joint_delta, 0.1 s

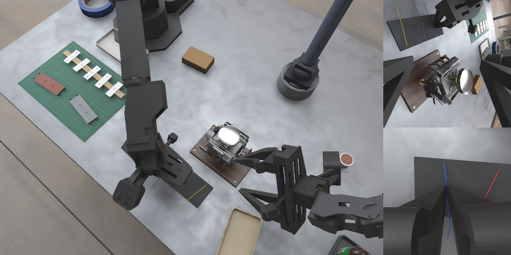R joints 42 33 82 6 71 36, 391 -148 17, -15 0 -99, -5 100 1, 1. L joints 45 15 102 68 38 155, 352 17 151, 3 -83 -56, -40 -53 75, 66. Camera 528 27 660, -36 -26 -90, -57 82 -1

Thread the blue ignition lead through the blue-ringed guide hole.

R489494503536500478499
